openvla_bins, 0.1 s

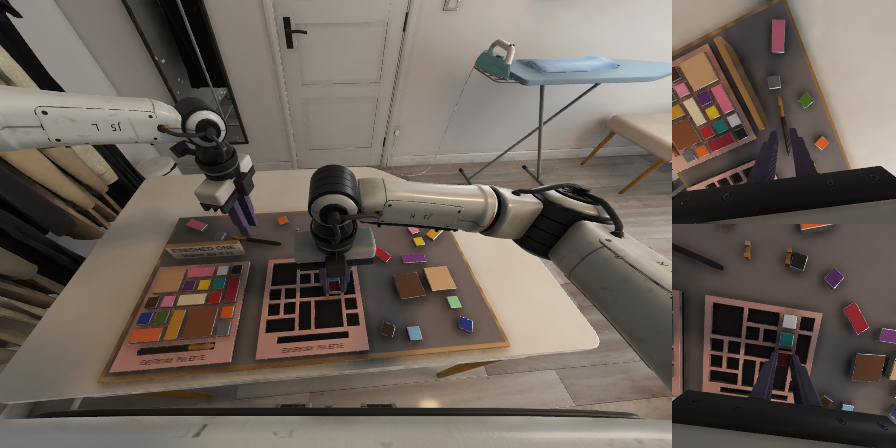R -3 132 481, 0 65 76, 100 -6 5, 24. L -214 6 551, 0 64 77, 20 -75 63, 22. Base. Head 0 50. Camera 1304, 0 -64 -76

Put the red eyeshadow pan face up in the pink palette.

128 130 130 128 128 128 37 128 134 136 128 127 125 44 128 128 128 128 128
